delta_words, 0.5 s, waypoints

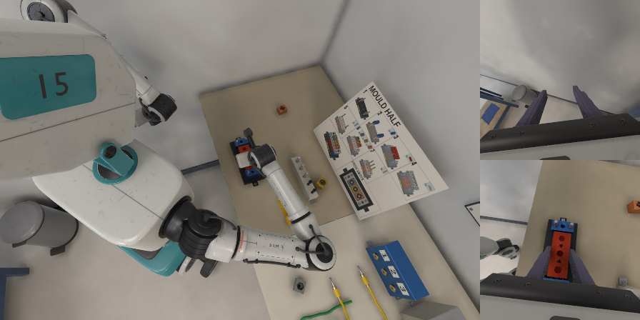R 40 858 409, -14 90 42, 95 1 31, 46. L -370 714 510, -61 69 39, 68 20 70, 67. Base. Camera 1780, 1 91 42, 100 -1 0

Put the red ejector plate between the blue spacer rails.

R down 9 tipaway 0 close 12 L right 0 B500500500
